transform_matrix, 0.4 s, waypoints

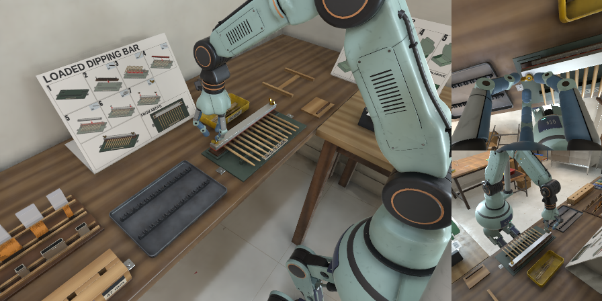R 478 -47 83, 1 0 -100, -81 -59 -1, 27, tips 0 -21 147, 19 11 147, -19 11 146. Base. Camera 85 504 634, 39 -62 -68, -84 -55 2
matrix: 0.587 -0.810 0.006 0.478 -0.810 -0.587 0.001 -0.047 0.003 -0.006 -1.000 0.083; gripper: 0.027; thumb: 0.000 -0.021 0.147; index: 0.019 0.011 0.147; middle: -0.019 0.011 0.146
base: 0.000 0.000 0.000

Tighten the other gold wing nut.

matrix: 0.955 -0.296 0.004 0.470 -0.296 -0.955 -0.003 -0.103 0.004 0.002 -1.000 0.101; gripper: 0.026; index: 0.018 0.010 0.147; middle: -0.019 0.010 0.147
